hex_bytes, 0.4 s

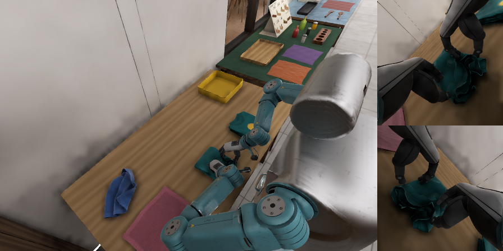R 149 870 529, -5 100 -7, -94 -3 35, 38, tips 15 20 124, 21 73 125, 4 73 126. L 83 871 443, 6 100 7, 55 2 -84, 38, tips 15 -20 124, 21 -73 125, 4 -73 125. Base. Camera 1719, -5 75 66, 100 7 0

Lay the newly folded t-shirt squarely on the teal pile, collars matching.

8067F67D18008008009B38008008008008008008008008007FD8057D18008008009C2800800800800800800800800800800800800
